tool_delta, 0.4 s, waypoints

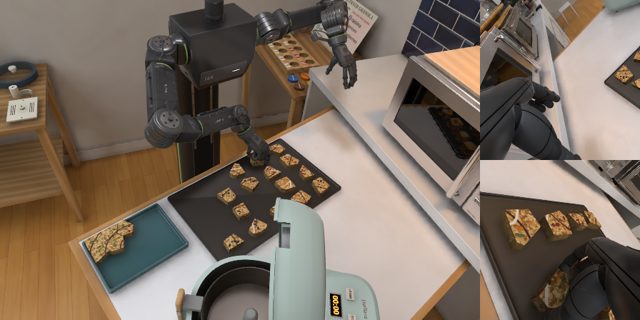R 116 966 977, 0 100 -1, 92 0 -40, 40, tips 12 4 104, 13 75 105, 5 37 62, -9 34 56, -18 33 50. L 376 695 1110, -1 100 -1, -53 0 85, 81, tips 13 10 103, 18 -89 104, 3 -90 105, -11 -90 102, -24 -88 86. Base. Camera 991, 3 71 71, 100 -5 0

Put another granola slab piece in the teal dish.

R500500500500500500478t501509500i500488500m500500499r500500499l501500499 L500500500 B500500500
